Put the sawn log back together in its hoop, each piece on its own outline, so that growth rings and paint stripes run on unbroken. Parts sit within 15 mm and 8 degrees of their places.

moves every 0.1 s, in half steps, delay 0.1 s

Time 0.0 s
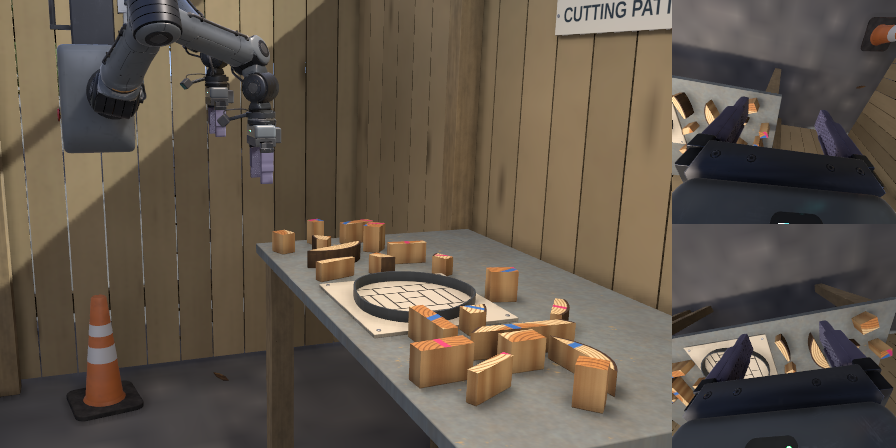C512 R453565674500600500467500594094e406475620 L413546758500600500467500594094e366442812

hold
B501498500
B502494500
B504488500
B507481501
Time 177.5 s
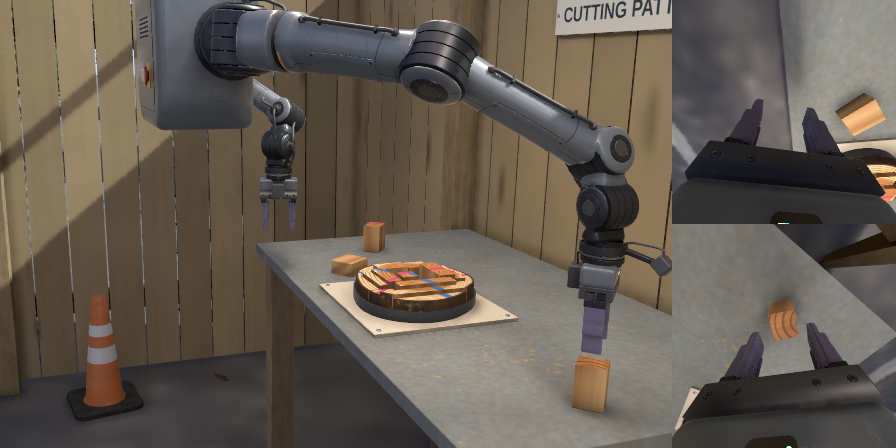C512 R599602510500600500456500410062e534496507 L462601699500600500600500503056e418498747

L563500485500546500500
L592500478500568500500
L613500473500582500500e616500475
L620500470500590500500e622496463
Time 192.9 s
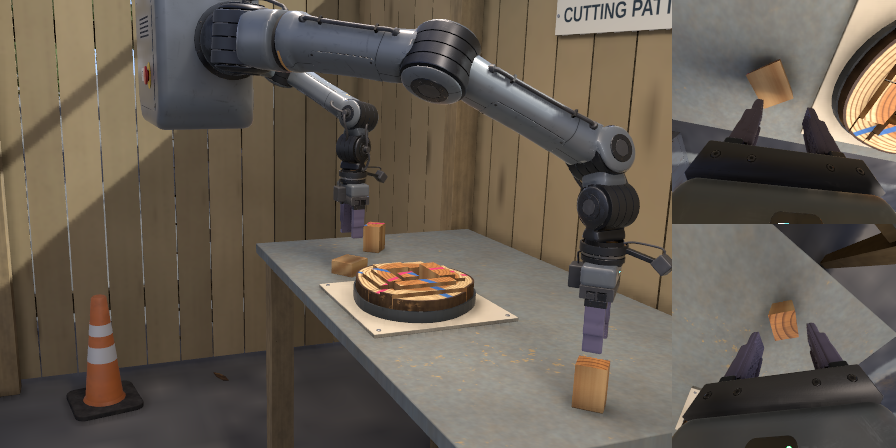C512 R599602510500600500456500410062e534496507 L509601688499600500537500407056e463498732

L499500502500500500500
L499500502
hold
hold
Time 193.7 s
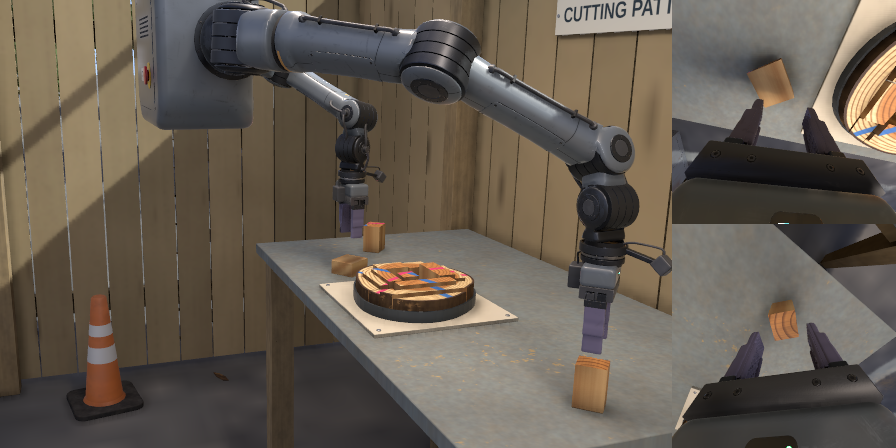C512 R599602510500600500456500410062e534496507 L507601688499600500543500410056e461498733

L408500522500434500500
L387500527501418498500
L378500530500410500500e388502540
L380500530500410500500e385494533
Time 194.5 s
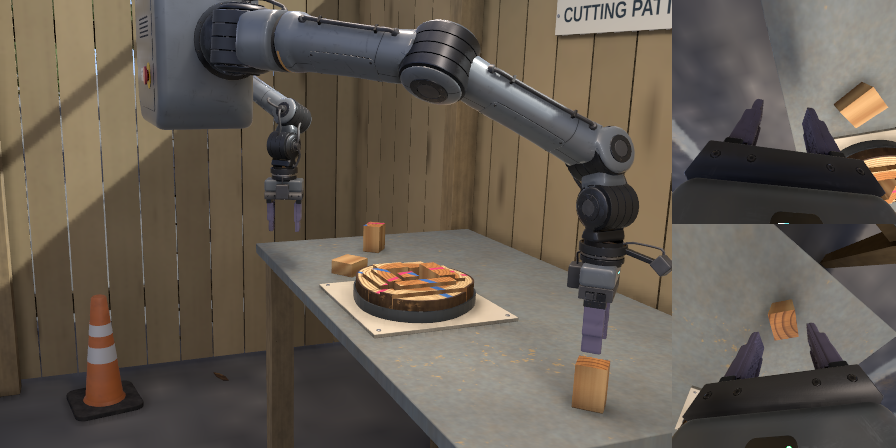C512 R599602510500600500456500410062e534496507 L462601699500600500600500500056e418498747

L489500502500492500500
hold
hold
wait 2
L506500499500504500500
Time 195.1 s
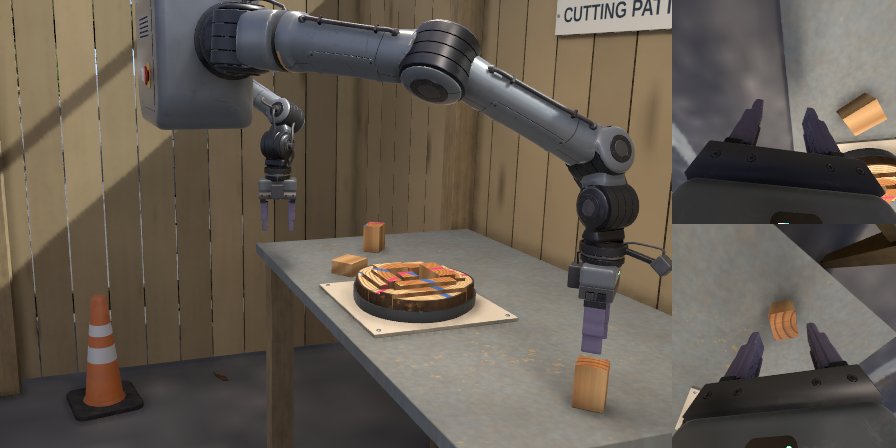C512 R599602510500600500456500410062e534496507 L461601699500600500600500504056e416498747

L516498499500510500500
L539498493500528500500
L563500485500548500500
L590500479500568500500
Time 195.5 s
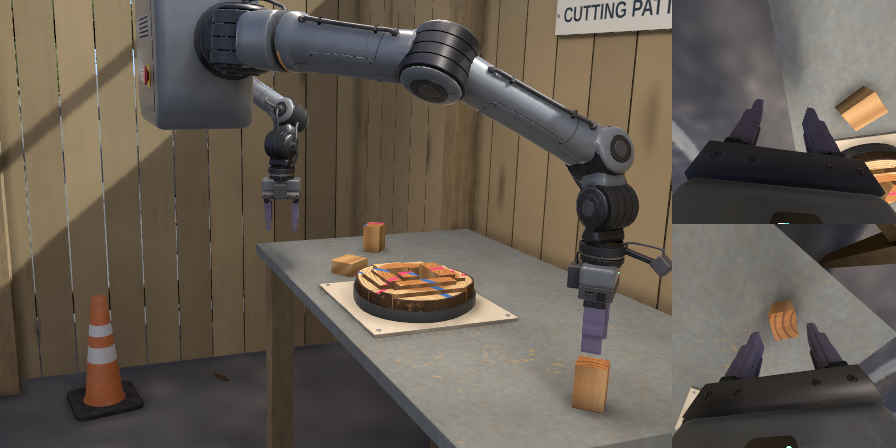C512 R599603511500600500456500410062e534496507 L467601698500600500599500488056e425499746

L609500475500582500500e613500476
L618500472500588500500
L618500472500590500500
L606500473500582500500
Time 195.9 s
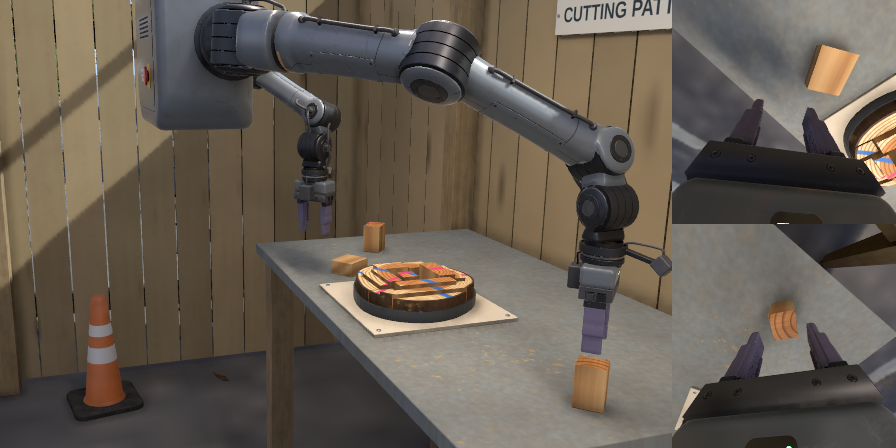C512 R599602511500600500456500410062e534496507 L491601692500600500573500432056e450499739

L588500478500568500500
L561500486500546500500
L534500492500526500500
L514500497500512500500
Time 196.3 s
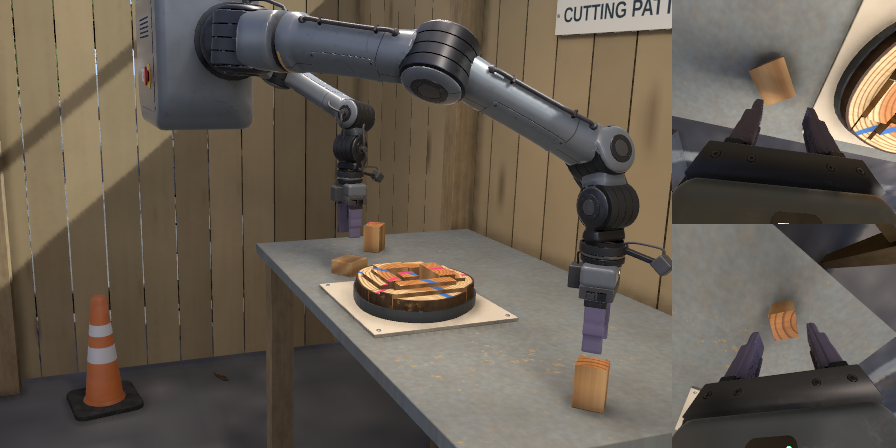C512 R599602510500600500456500410062e534496507 L508601688499600500537500407056e462499733

hold
hold
L493500503501496498500
L485500504501488498500
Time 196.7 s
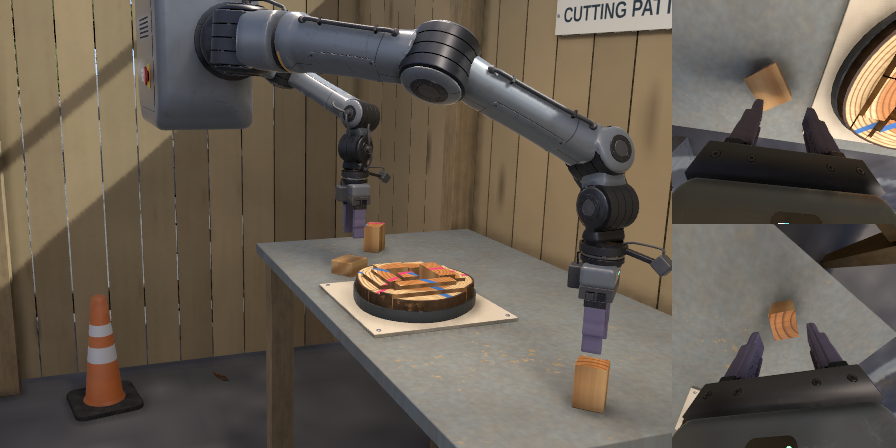C512 R599602510500600500456500410062e534496507 L509601688499600500533500406056e462499732

L463500508500472500500e473496518
L438500516500452500500
L410500521500432500500
L391500525500418500500
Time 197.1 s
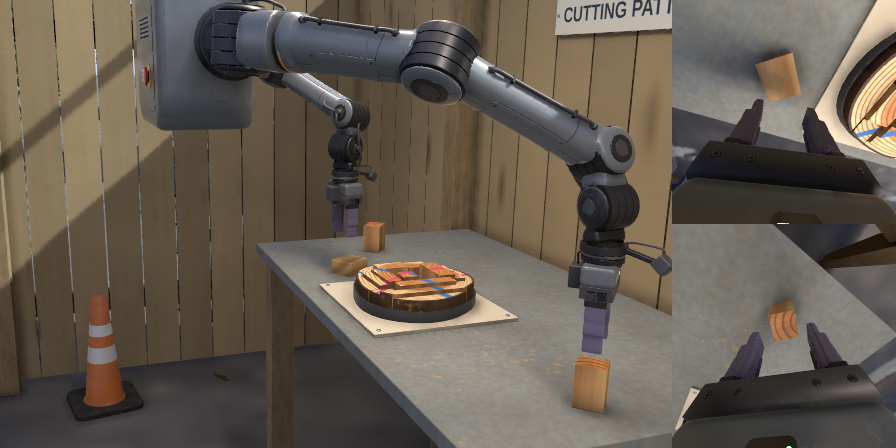C512 R599602510500600500456500410062e534496507 L501601690500600500553500415056e456499736

L383500529500412500500
L383502529500410500500
L394502524500418500500e397490524
L409500520500430500500
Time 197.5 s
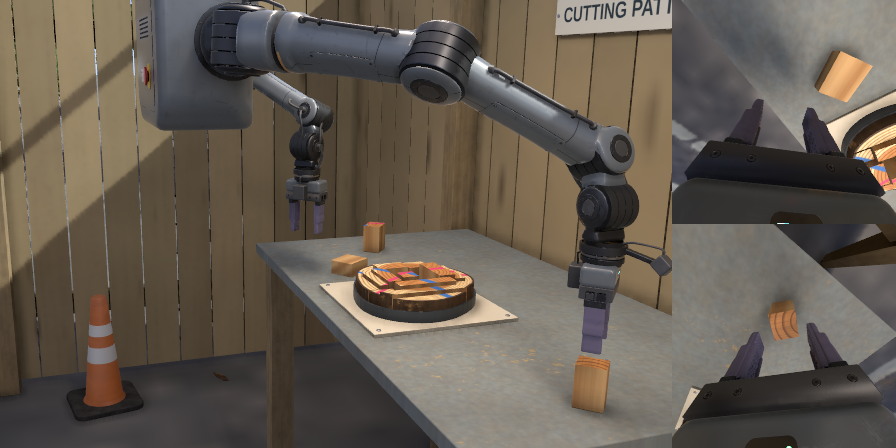C512 R599602511500600500456500410062e534496507 L473601696500600500596500473056e427499746

L439500514500450500500
L464502510499472502500
L487500505500488500500
hold
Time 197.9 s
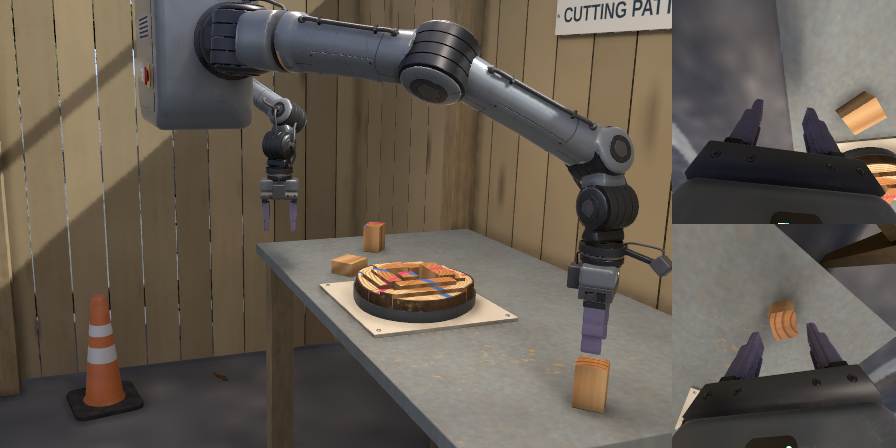C512 R599602510500600500456500410062e534496507 L462602699500600500600500504056e417498747

hold
hold
L500500500
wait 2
L506500499500504500500
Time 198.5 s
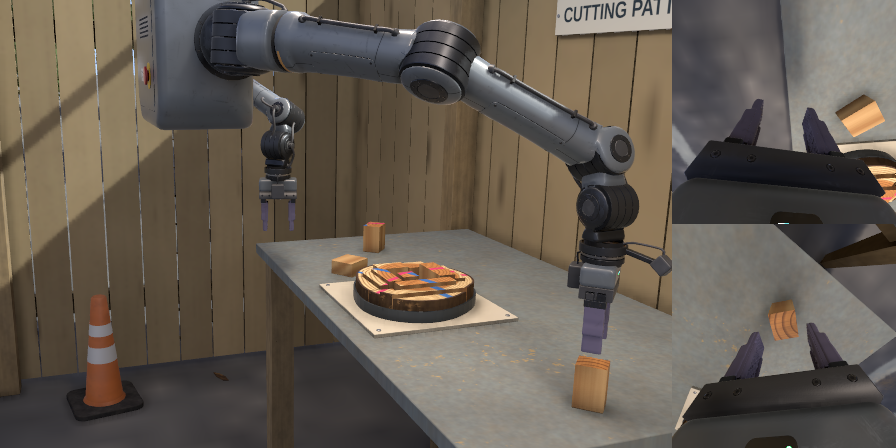C512 R599602510500600500456500410062e534496507 L461601699500600500600500506056e416498747

L515500496500510500500
L538500490500528500500
L562500484500548500500
L587498479500568500500
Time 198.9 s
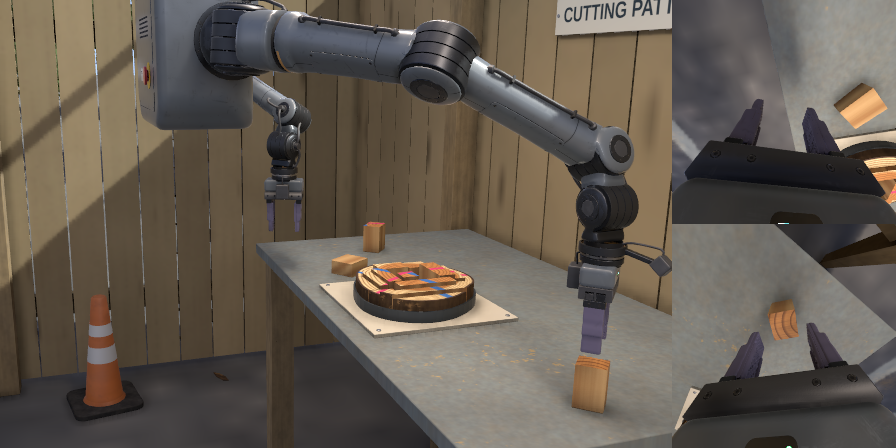C512 R599602510500600500456500410062e534496507 L469601697500600500599500484056e425499746

L606500476500582500500
L616500472500588500500e614498469
L617500471500590500500e612492460
L607498474500584500500e597492457
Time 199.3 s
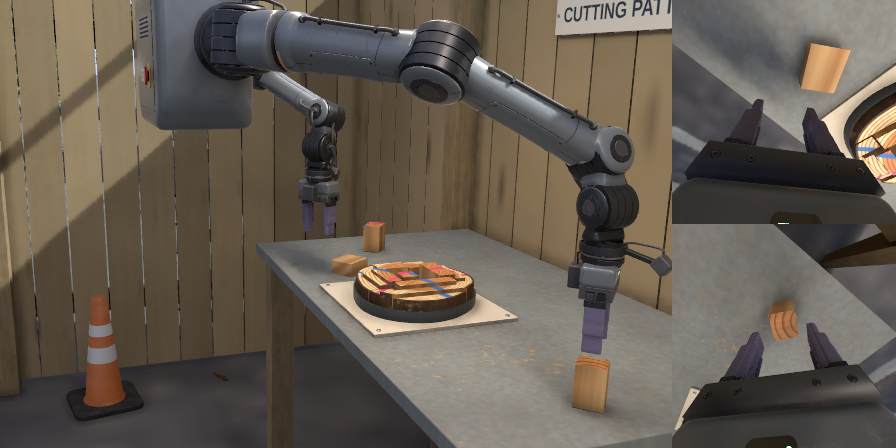C512 R599602510500600500456500410062e534496507 L494601691500600500568500427056e449499740

L591498477500572500500e579494459
L562500484500550500500
L536500490500530500500
L517500497500514500500
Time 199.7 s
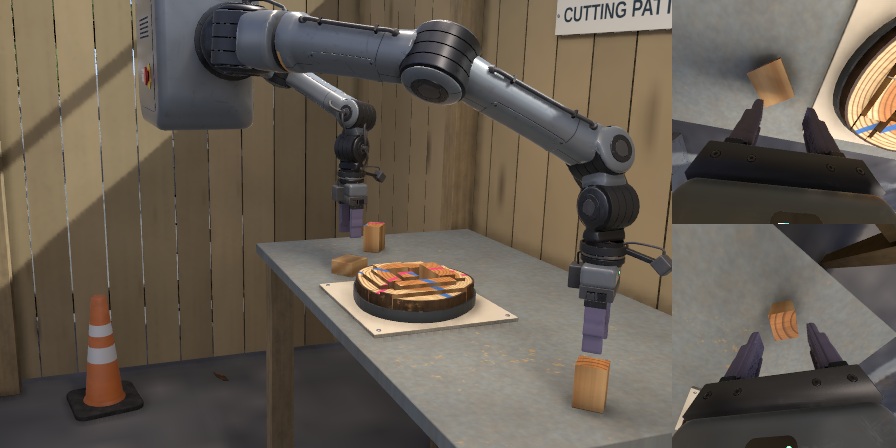C512 R599602510500600500456500410062e534496507 L509601687499600500534500406056e462498733

hold
hold
hold
hold
L500496500500500500524
